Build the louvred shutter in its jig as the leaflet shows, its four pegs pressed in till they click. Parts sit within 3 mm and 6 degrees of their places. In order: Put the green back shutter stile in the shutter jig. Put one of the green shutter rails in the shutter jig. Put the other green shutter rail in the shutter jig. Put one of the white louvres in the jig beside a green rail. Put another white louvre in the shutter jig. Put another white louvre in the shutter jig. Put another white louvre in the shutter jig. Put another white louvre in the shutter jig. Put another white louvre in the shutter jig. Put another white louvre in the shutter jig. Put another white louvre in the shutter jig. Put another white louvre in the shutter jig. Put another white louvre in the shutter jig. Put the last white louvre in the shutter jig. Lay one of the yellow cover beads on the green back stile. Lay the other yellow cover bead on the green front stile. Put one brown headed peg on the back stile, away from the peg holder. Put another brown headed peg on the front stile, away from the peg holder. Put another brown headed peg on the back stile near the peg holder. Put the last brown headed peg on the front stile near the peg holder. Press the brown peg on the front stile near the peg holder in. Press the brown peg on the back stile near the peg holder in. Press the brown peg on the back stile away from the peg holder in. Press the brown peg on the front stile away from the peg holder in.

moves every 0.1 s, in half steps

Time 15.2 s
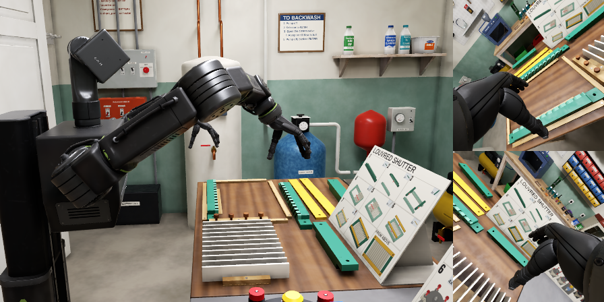C513 R540566509500600500598500518080t513490603i518589604m503590605r489590602l476588586e491517432 L475577604500600500402500482081t513510603i518411604m503410605r489410602l476412586e385565611

R497498497 L497498497
R497496497 L497496497
R497488497e501490501 L497488497e501488501
R499476499e501480501 L499476499e501476501
R499462499e501464501 L500462497e501462501
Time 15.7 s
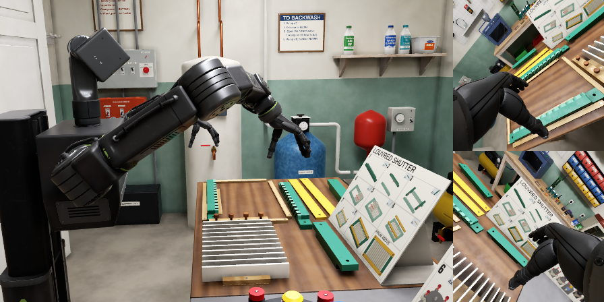C513 R540564509500600500598500518080t513490603i518589604m503590605r489590602l476588586e491515432 L475576604500600500402500482081t513510603i518411604m503410605r489410602l476412586e385564611

R499452496e501454501 L500450497e501450501
R499440496e499446501 L499438496e504444501
R499434496e499444501 L497434497e504442501
R497434497e500444503 L497434497e504444501
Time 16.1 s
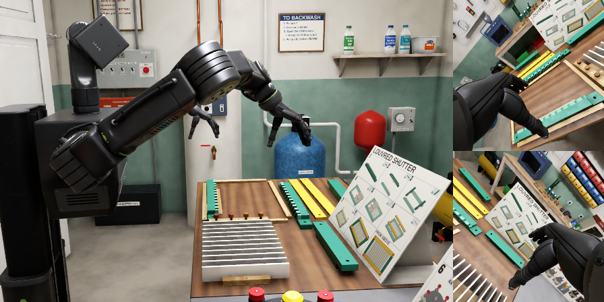C513 R540556509500600500598500518080t513490603i518589604m503590605r489590602l476588586e491507432 L475567604500600500402500482081t513510603i518411604m503410605r489410602l476412586e386555611

R497438497e500444503 L499438499e503442500
R497442497e500444503 L499440499e503442500
R499442499e500446503 L499442499e501442501
R499446499e500448503 L497444497e501446501
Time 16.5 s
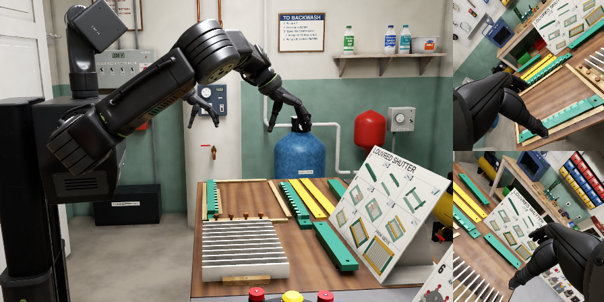C513 R540546509500600500598500518080t513490603i518589604m503590605r489590602l476588586e491498432 L476557604500600500402500482081t513510603i518411604m503410605r489410602l476412586e386546612

R497448497e501450501 L497446497e500448500
R499446496e501448501 L497446497e500446500
R499446496e501446501 L497446497e500446500
R499444496e501446501 L497444497e500444500
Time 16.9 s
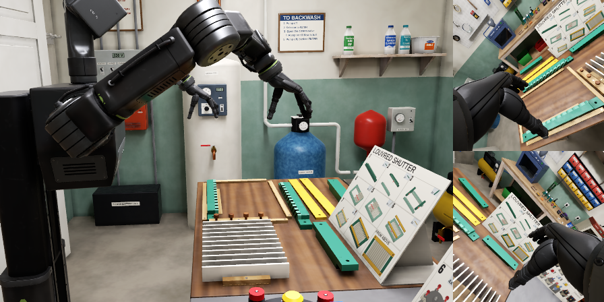C513 R540537509500600500598500518080t513490603i518589604m503590605r489590602l476588586e491489432 L475549604500600500402500482081t513510603i518411604m503410605r489410602l476412586e386538611

R497444497e501446501 L497442497e501444501
R497442497e501446501 L499442496e503444500
R497442497e501446501 L499442496e503442500
R497442497e500444503 L499442496e503442500
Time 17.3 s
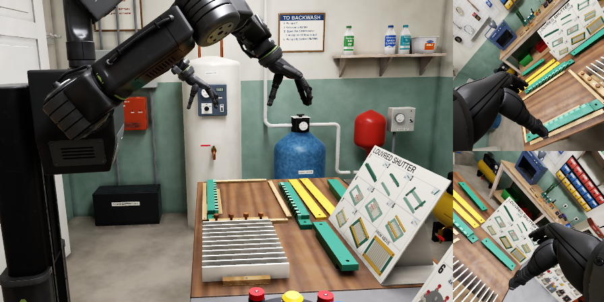C513 R540528509500600500598500518080t513490603i518589604m503590605r489590602l476588586e491480432 L475540604500600500402500482081t513510603i518411604m503410605r489410602l476412586e386529611

R497442497e500446503 L499442499e501442501
R497446497e500448503 L499446499e500446500
R497448497e501450501 L499448499e500448500
R499448496e503448503 L497446497e500448500
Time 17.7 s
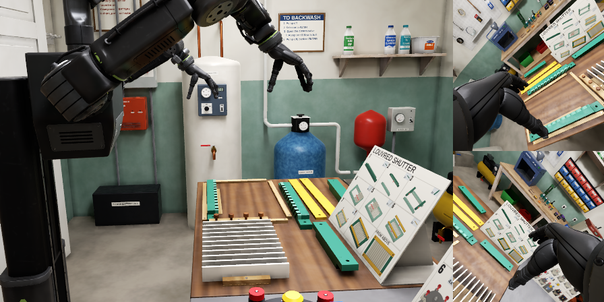C513 R540519509500600500598500518080t513490603i518589604m503590605r489590602l476588586e491471432 L476531604500600500402500482081t513510603i518411604m503410605r489410602l476412586e386520612

R500450497e503448503 L497448497e499446499
R499456496e503450503 L497456497e496446499
R497470497e503464503 L497468497e496460499
R497482497
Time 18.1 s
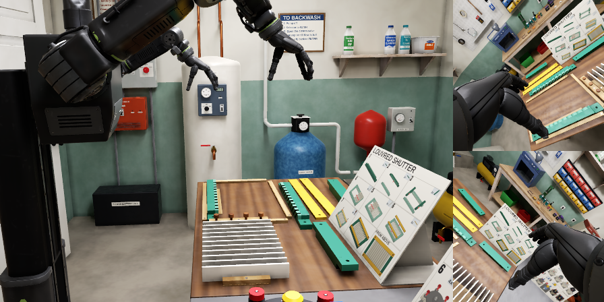C513 R540513509500600500598500518080t513490603i518589604m503590605r489590602l476588586e491463432 L475524604500600500402500482081t513510603i518411604m503410605r489410602l476412586e385511611

hold
hold
hold
L499496496
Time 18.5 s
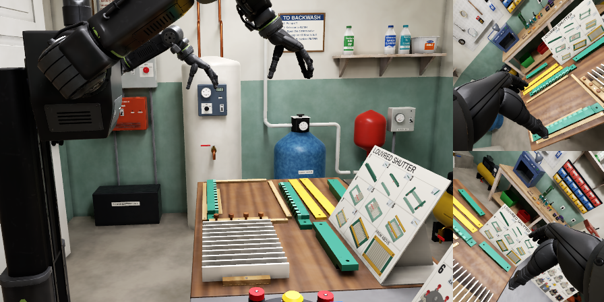C513 R540512509500600500598500518080t513490603i518589604m503590605r489590602l476588586e491462432 L475523604500600500402500482081t513510603i518411604m503410605r489410602l476412586e385511611

B502504495
B505512486
B508521474
B512530464
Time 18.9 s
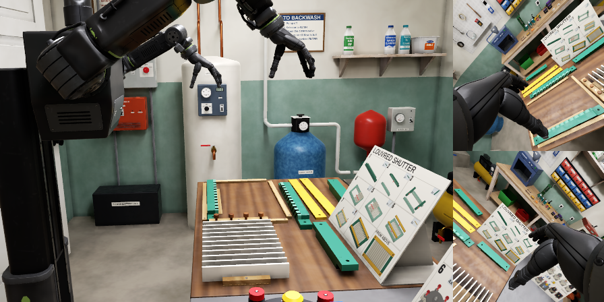C513 R541511507500600500599500515080t513490603i518589604m503590605r489590602l476588586e490462434 L480522604500600500401500485081t513510603i518411604m503410605r489410602l476412586e391510616

B515538455
B519545446
B521549439
B524554433
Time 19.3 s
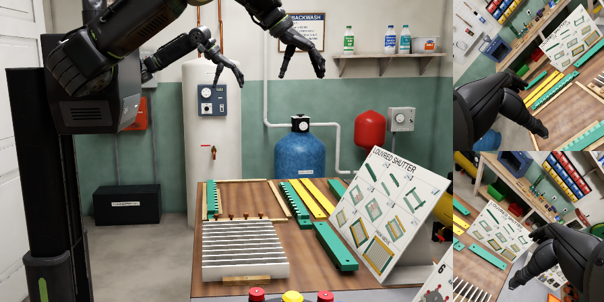C513 R548511506500600500600500500080t513490603i518589604m503590605r489590602l476588586e487462439 L502523611500600500400500500081t513510603i518411604m503410605r489410602l476412586e415510634

B525557430
B527559427
B527559426
B526559427
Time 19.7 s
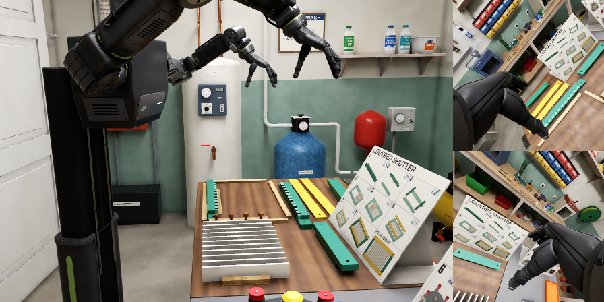C513 R556511501500600500598500482080t513490603i518589604m503590605r489590602l476588586e483462448 L529523612500600500402500518081t513510603i518411604m503410605r489410602l476412586e453510653

B525557429
B524554434
B521549439
B518544447
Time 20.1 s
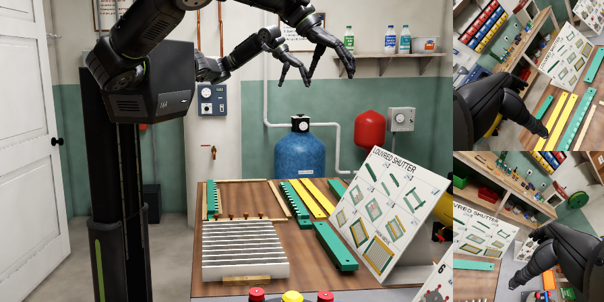C513 R563511494500600500593500463080t513490603i518589604m503590605r489590602l476588586e481462456 L559523609500600500407500537081t513510603i518411604m503410605r489410602l476412586e491510663

B515537455
B512529465
B508520475
B505512485
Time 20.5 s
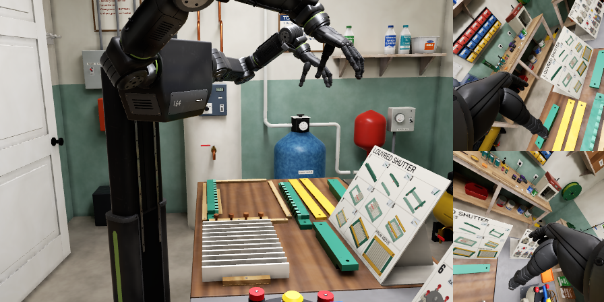C513 R567512489500600500588500452080t513490603i518589604m503590605r489590602l476588586e480462460 L578523603499600500412500548081t513510603i518411604m503410605r489410602l476412586e512510666

hold
hold
hold
hold
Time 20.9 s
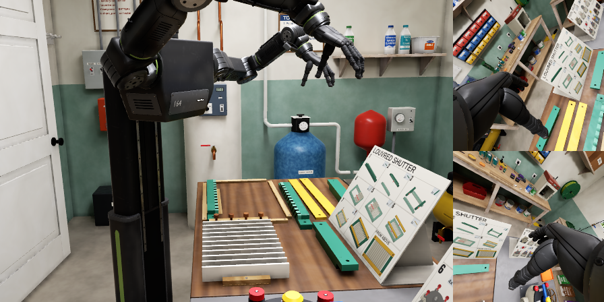C513 R567511488500600500587500451080t513490603i518589604m503590605r489590602l476588586e480462461 L578523602500600500413500549081t513510603i518411604m503410605r489410602l476412586e514511666

hold
hold
hold
hold
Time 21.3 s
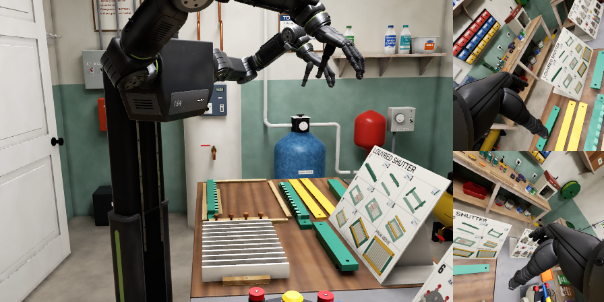C513 R567512489500600500587500451080t513490603i518589604m503590605r489590602l476588586e481462461 L579523603500600500413500549081t513510603i518411604m503410605r489410602l476412586e514511666

hold
hold
Li501500500r500506501l500501500
Lm501500500r500528499l501515506
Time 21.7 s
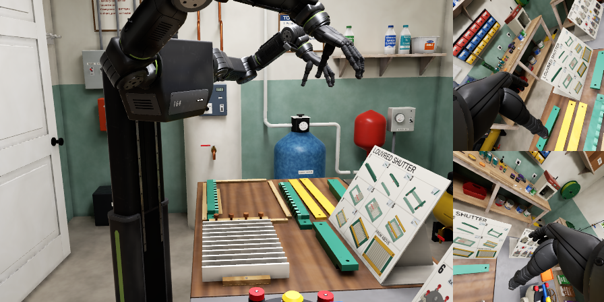C513 R567511488500600500587500451080t513490603i518589604m503590605r489590602l476588586e481462461 L578523602500600500413500549081t513510603i518411604m503410605r489411602l476413586e514510666

Li502500500r501552479l504541500
Lm502500500r502548457l506553479
Lr500528459l504538462
L496498499r500505475l501515465
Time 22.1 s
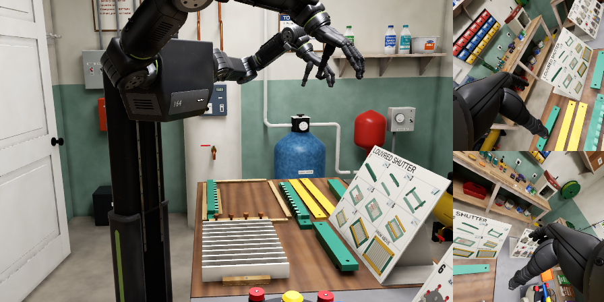C513 R567511489500600500587500451080t513490603i518589604m503590605r489590602l476588586e481462461 L579523602500600500413500549081t513510603i520411604m505410605r491467566l482467570e514511666

Lr501500493l500500483
Ll501500497
L496508501500498500500t500495501i500508501m500505500r501500497l501500497
L493530501501494501500t500490501i500513501m500511500
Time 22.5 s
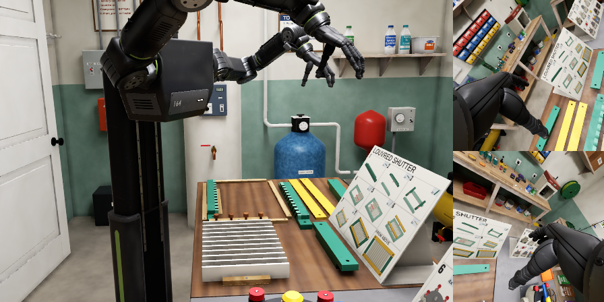C513 R567511489500600500587500451080t513490603i518589604m503590605r489590602l476588586e481462461 L579523602500600500413500549081t513511603i520411604m505411605r491466559l482467553e514511666

L489560503500490503500t500489501i500513501m500512500e480524505
L484592504501484504500t500489500i500504500m500511500e473540507
L480616505501480504500t500495500i500503500m500505500e465546506
L477630505501478504500t500497500i500501500e462552504
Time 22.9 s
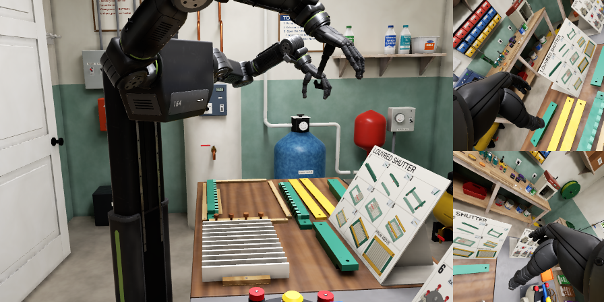C513 R567512489500600500587500451080t513490603i518589604m503590605r489590602l476588586e481462461 L577536603498600500409498542060t513497604i520424606m505425605r492466556l482467550e510516667

L477636505501478504500t500485500i500509500m500507500r500500498l500500499e463544502
L477638505501478504500t500498500i500499500m500501500r499500500l501500500e466546499
L477638505503476506500t500501500i500500499l500500501e473542498
L477638505500476506500i500497500m500498500r500500501l500500501e476548492
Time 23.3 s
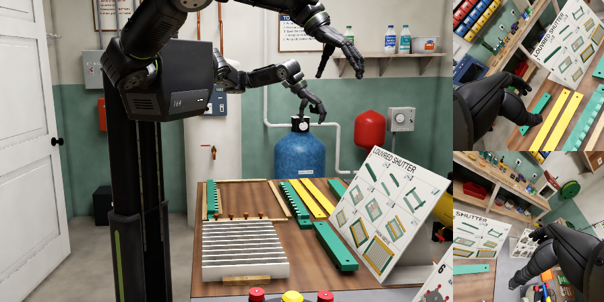C513 R567511489500600500587500451080t513490603i518589604m503590605r489590602l476588586e481462461 L574556604495600501405495532049t513490605i520428606m505428605r492466555l482467550e504523667

L477638505500476506500e480544491
L480638505500478506500
L479638507503478506500
L479638507503476506500
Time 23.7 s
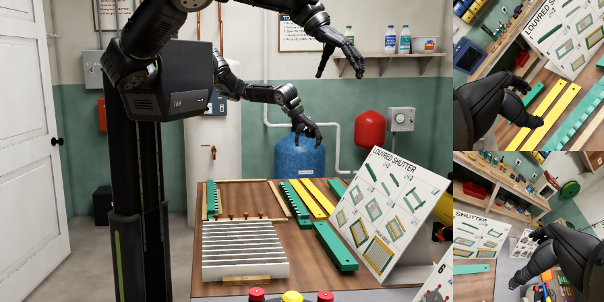C513 R567511489500600500587500451080t513490603i518589604m503590605r489590602l476588586e481462461 L571581605491600500402491517056t513495605i520426606m505427605r492466556l482467550e502530666

L479638507501476504500
L479638507501476504500
L474636508501478504500
L467630509501480504500
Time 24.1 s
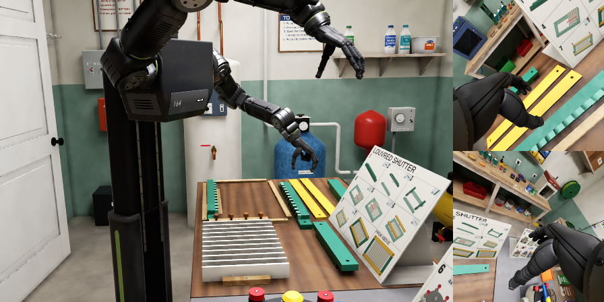C513 R567511489500600500587500451080t513490603i518589604m503590605r489590602l476588586e481462461 L568604607488599500401488504056t513495605i520426606m505427605r492466556l482467550e501538663

L460610511501484504500
L454580513500488503500e463538485
L457548513
L470522509
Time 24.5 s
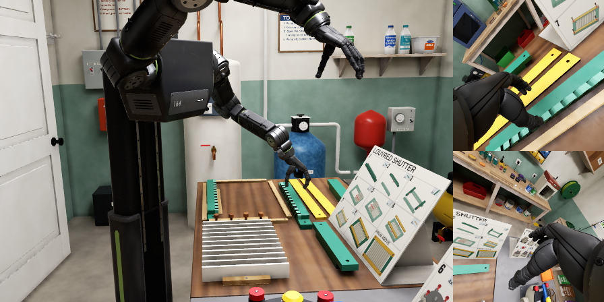C513 R567511489500600500587500451080t513490603i518589604m503590605r489590602l476588586e481462461 L562619609486599499401486496056t513495605i520426606m505427605r492466556l482467550e495545660

hold
R497500500
hold
L497498500
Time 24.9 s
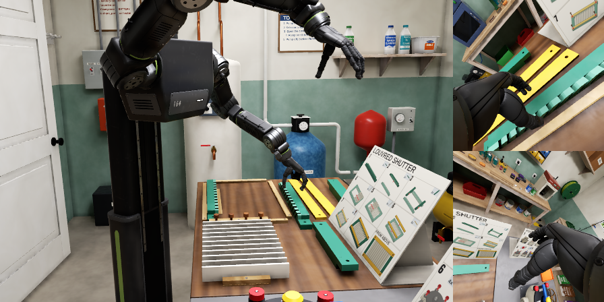C513 R567511489500600500587500451080t513490603i518589604m503590605r489590602l476588586e481462461 L560621609486599499401486496056t513495605i520426606m505427605r492466556l482467550e494546660

L497500500
L497514500
L499530501
L499546501
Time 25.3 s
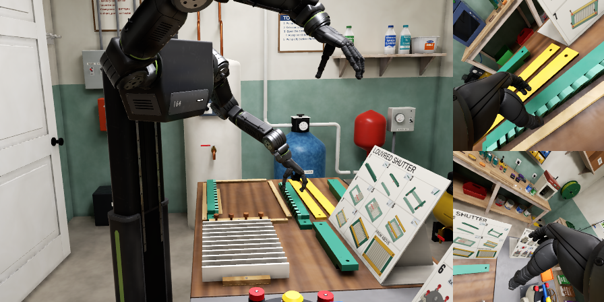C513 R567512489500600500587500451080t513490603i518589604m503590605r489590602l476588586e481462461 L560623609486599499401486496056t513495605i520426606m505427605r492466556l482467550e494547659

L499554501
L497550500
L497540500
L497524500
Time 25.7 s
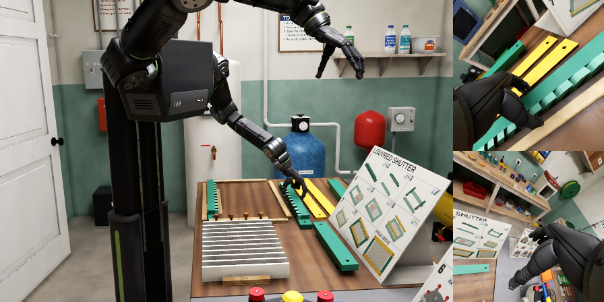C513 R567512489500600500587500451080t513490603i518589604m503590605r489590602l476588586e481462461 L560630610486599499401486496056t513495605i520426606m505427605r492466556l482467550e493551656

L496512499
L497502500501500499500
hold
hold
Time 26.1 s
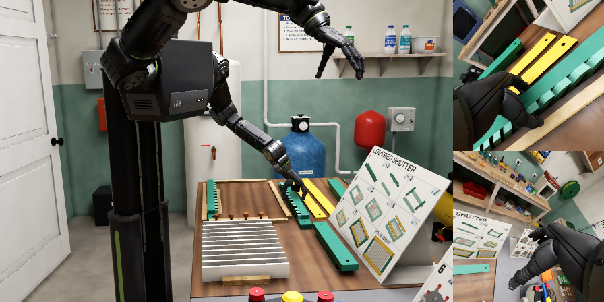C513 R567512489500600500587500451080t513490603i518589604m503590605r489590602l476588586e481462461 L560633610486599499401486496056t513495605i520426606m505427605r492466556l482467550e492552655

hold
hold
hold
L496498499
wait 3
Lt500498500i500501500m500502500
L497498500t500493500i500506500m500508500
Lt500489500i500511500m500512500
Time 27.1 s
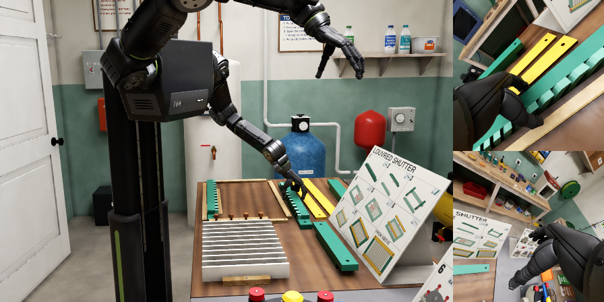C513 R567512489500600500587500451080t513490603i518589604m503590605r489590602l476588586e481462461 L560632610486599500401486496052t513493605i520428606m505429605r492466556l482467550e492552655

Lt500489500i500510500
Lt500496500i500504500m500502500
Li500502499m500502499
Lt501490498i500505499m500506498r500500498l500500498
Lt501481496i499510498m500510497
L497496500t501478494i499511498m499511497r500500497l501500498
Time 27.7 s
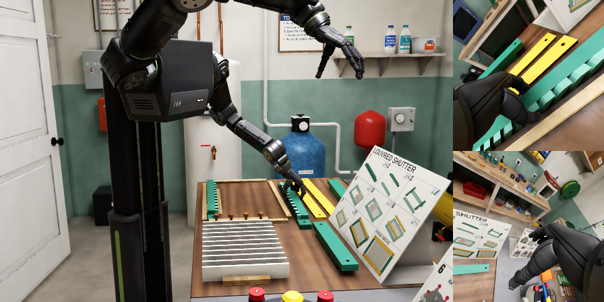C513 R567512489500600500587500451080t513490603i518589604m503590605r489590602l476588586e481462461 L560633610486599500401486496036t513485605i520436605m506436605r492466554l482467549e492552655

L499484499t501477494i499512498m499512497l501499498
L499470499i499512498m499513497r500500498
L499444499r500500498l500500498
L493422501m500513496r500500498l500500498e511452531
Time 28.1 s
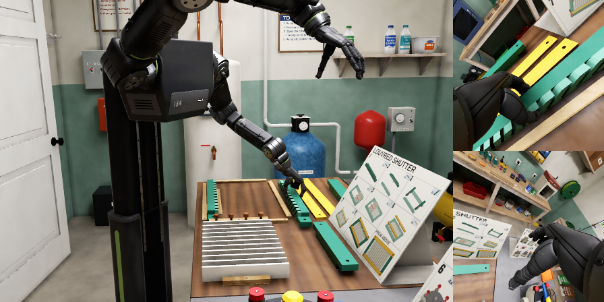C513 R567512489500600500587500451080t513490603i518589604m503590605r489590602l476588586e481462461 L560630610486599499401486496035t513484604i520437605m505437605r492466552l483466547e492551657

L479412515500500500500
L456416535t502478494r500500498l500500498
L431440558500498500500
L414468575500496500500e395448526
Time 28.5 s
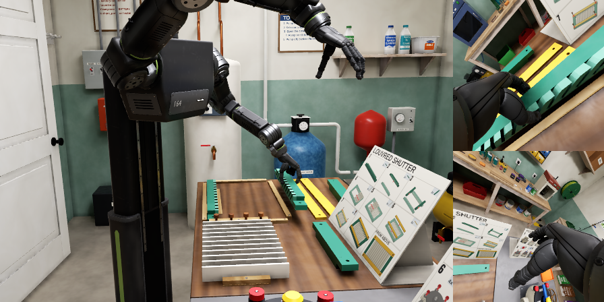C513 R567512489500600500587500451080t513490603i518589604m503590605r489590602l476588586e481462461 L556617613486599499401486495035t513484604i520437605m506437606r492466550l482467545e489539664

L409500579r500499498l500499499e368480502
L417522575e367506481
L440540553503498500500e400526469
L466546528e443534469
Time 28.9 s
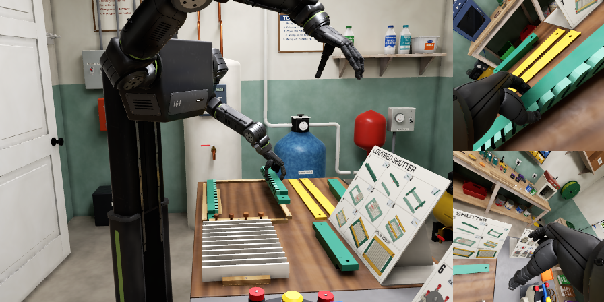C513 R567511489500600500587500451080t513490603i518589604m503590605r489590602l476588586e481462461 L542618626486599499401486494035t513485604i520437605m506437606r492465548l482466544e468538663

L487538510r499499499l500499499
L496522501
hold
hold
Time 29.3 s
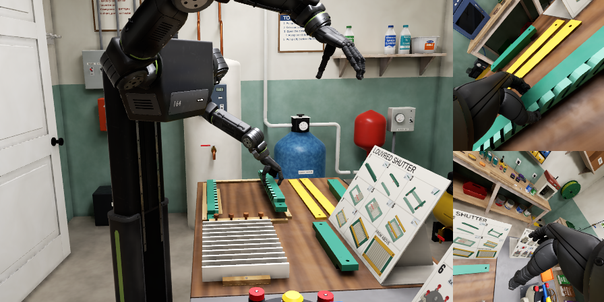C513 R568512489499600500587500451080t513490603i518589604m503590605r489590602l476588586e481462461 L541623628486599500401486493035t513485604i520437605m506437606r491465547l482465543e465541660

hold
hold
hold
L499498499
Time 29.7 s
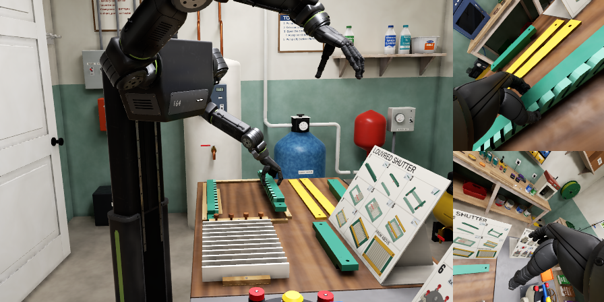C513 R567511489500600500587500451080t513490603i518589604m503590605r489590602l476588586e481462461 L540623628486599500401486493035t513485604i520437605m506437606r491465547l482465543e465541660

L499502499
L497506500500500497500
L497510500
L497512500
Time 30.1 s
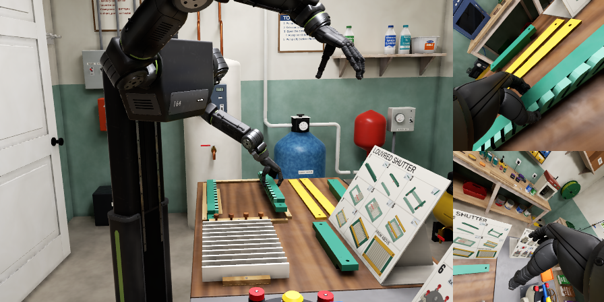C513 R567512489500600500587500451080t513490603i518589604m503590605r489590602l476588586e481462461 L540625628487599500401487493035t513485604i520437605m506437606r491465547l482465543e465542660

L499512499500500497500
L499512499501500496500
L499512499
L496512499
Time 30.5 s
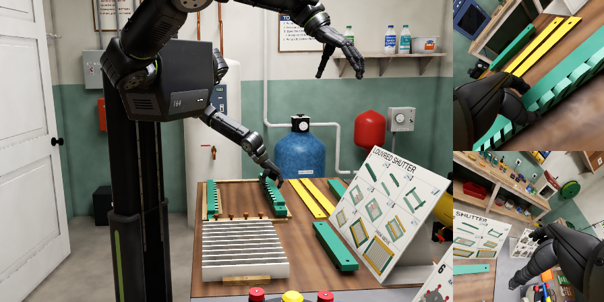C513 R567512489500600500587500451080t513490603i518589604m503590605r489590602l476588586e481462461 L540627628488599500401488493035t513485604i520437605m506437606r491465547l482465543e464544658

L496512499
L497512500
L499510499
L499512499
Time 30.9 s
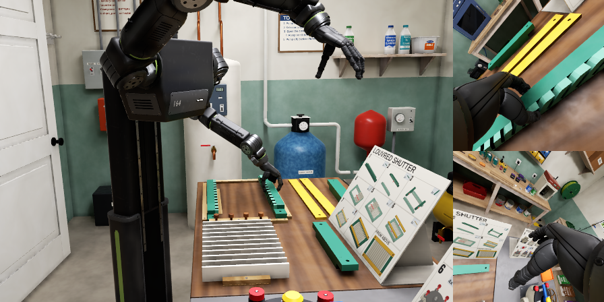C513 R567512489500600500587500451080t513490603i518589604m503590605r489590602l476588586e481462461 L540629628489599500401489493035t513485604i520437605m506437606r491465547l482465543e464546657

L499512499
L497512500
L500508500
L503506500
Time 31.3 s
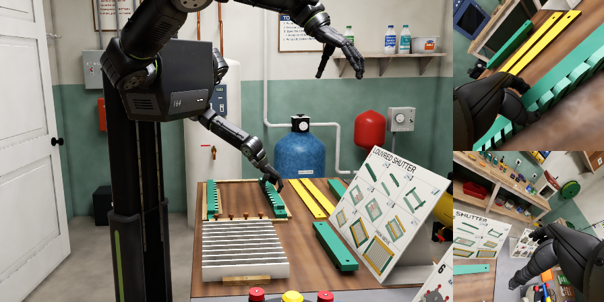C513 R567512489500600500587500451080t513490603i518589604m503590605r489590602l476588586e481462461 L540632628489599500401489493035t513485604i520437605m505437605r491465547l482465543e464547656

L508504500
L511498500
L508496500
hold
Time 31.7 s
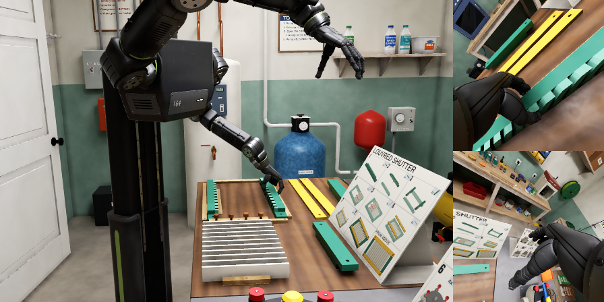C513 R567512489500600500587500451080t513490603i518589604m503590605r489590602l476588586e481462461 L542632628488599500401488493035t513486604i520439605m505439605r491465547l482465543e466548656

Lt502477495i499509498m500509497r500499500
hold
Lt502478495i499507498m499508497
Lt502479496
L499498499500500500500m499507498
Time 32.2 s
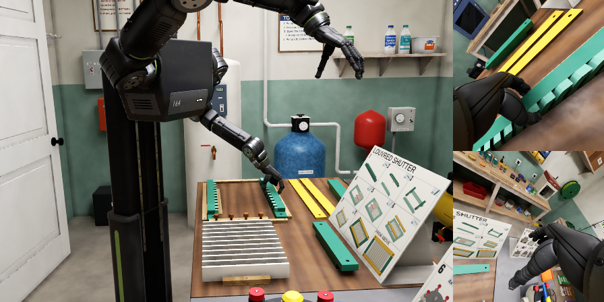C513 R567512489500600500587500451080t513490603i518589604m503590605r489590602l476588586e481462461 L542632628488599500401488493035t513487604i520439605m505439605r491464547l482465543e466548656

Li500506499m500507498
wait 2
L500498500t501483497i499505499m500506498
Lt500493499i500502499m500502499
Lt500501500i500499500m500499500
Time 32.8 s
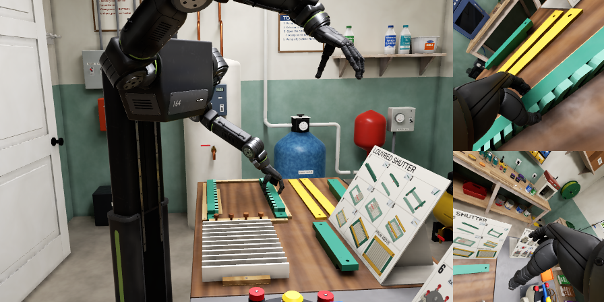C513 R567512489500600500587500451080t513490603i518589604m503590605r489590602l476588586e481462461 L542633628488599500401488493037t513488605i520439605m505439605r491464547l482465543e466548656

Lt500501500i500499500
Lt500501500i500498500m500498500
Lt500501500i500497500m500497500
Lt500503500i500494500m500494500r500500501l500500501
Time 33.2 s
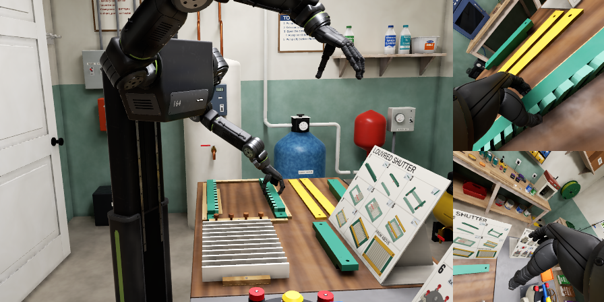C513 R567512489500600500587500451080t513490603i518589604m503590605r489590602l476588586e481462461 L542632628488599500401488493041t512491605i520437605m505437605r491464547l482465543e466548656

Lt500509499i500489500m500489500r500502503l500502502
Lr500501502l501503503
Lt500504500r500501505l500501503
Lt500499500l500500502
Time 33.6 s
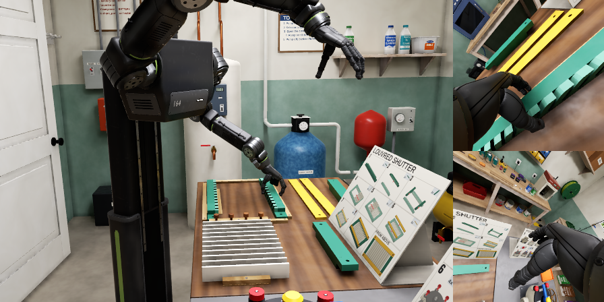C513 R567512489500600500587500451080t513490603i518589604m503590605r489590602l476588586e481462461 L542632628488599500401488493059t512498604i520426605m505426605r491465551l482467546e466548656

Ll500500502
L497496500t500498500r500500502
L499476499501500499500r500500502
L504452499l501500501
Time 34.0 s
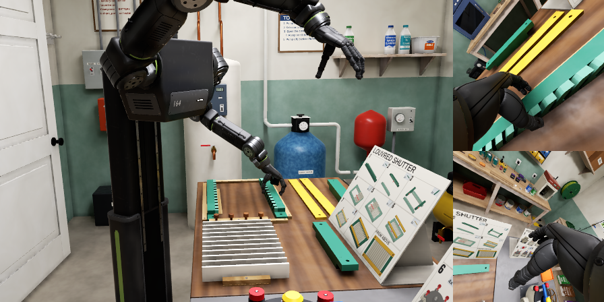C513 R567512489500600500587500451080t513490603i518589604m503590605r489590602l476588586e481462461 L542631628488599500401488493057t512496604i520426605m505426605r491466554l482467548e466547657

L521426499l501500501
L542416501r500501501l500500501
L578432500500504500500l500500502
L610460502
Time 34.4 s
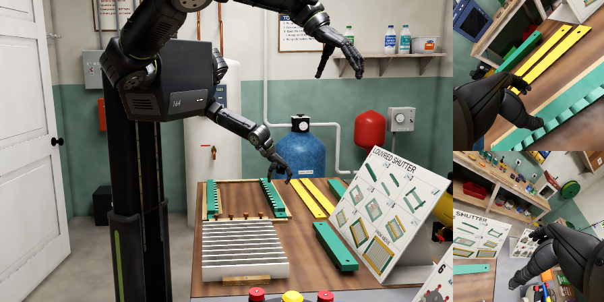C513 R567511489500600500587500451080t513490603i518589604m503590605r489590602l476588586e481462461 L550619628489599501401489494057t512496604i520426605m505426605r492466556l482467549e470542661

L634484501499506501500e634498512
L644496503499506501500e641498503
L646496504499506501500e643496493
L646496504500506500500e635498481
